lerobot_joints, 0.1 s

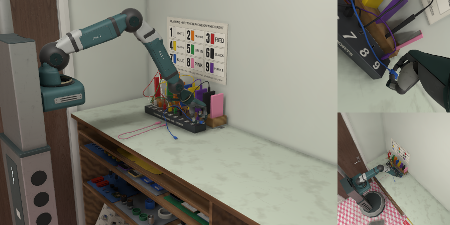R joints 15 62 90 -14 -21, 680 -169 53, 5 -24 -97, 100 2 5, 5, tips 18 33 107, 18 59 108, 6 45 63. Torso joints 741. Base. Camera -550 -1573 732, 56 76 -32, 80 -60 -1
{"j1.pos": 15.4, "j2.pos": 62.1, "j3.pos": 90.4, "j4.pos": -14.4, "j5.pos": -21.0, "grip.pos": 5, "thumb_x.pos": 17.7, "thumb_y.pos": 32.5, "thumb_z.pos": 106.8, "index_x.pos": 18.1, "index_y.pos": 59.1, "index_z.pos": 108.0, "middle_x.pos": 6.3, "middle_y.pos": 45.4, "middle_z.pos": 62.7, "t1.pos": 741.4, "forward.pos": 0.0, "left.pos": 0.0, "turn_left.pos": 0.0}

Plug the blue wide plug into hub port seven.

{"j1.pos": 15.4, "j2.pos": 62.2, "j3.pos": 90.4, "j4.pos": -14.4, "j5.pos": -21.0, "grip.pos": 0, "thumb_x.pos": 17.7, "thumb_y.pos": 41.5, "thumb_z.pos": 101.9, "index_x.pos": 20.1, "index_y.pos": 49.1, "index_z.pos": 102.0, "middle_x.pos": 6.3, "middle_y.pos": 45.4, "middle_z.pos": 62.6, "t1.pos": 741.3, "forward.pos": 0.0, "left.pos": 0.0, "turn_left.pos": 0.0}
